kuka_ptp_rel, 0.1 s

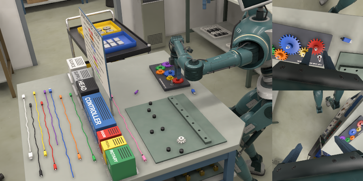R joints 157 42 -120 98 -42 104 -131, 355 -219 351, 0 0 -100, 0 100 0, 110. L joints 88 50 -84 112 90 -94 98, 422 195 66, 0 0 -100, -57 82 0, 36. Torso joints 332. Base. Camera -63 1774 986, 37 -77 -52, -92 -38 -8

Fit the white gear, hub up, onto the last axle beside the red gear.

L: PTP_REL {A1 0.26, A2 3.43, A3 0.81, A4 1.44, A5 0.74, A6 -0.76, A7 -1.93}
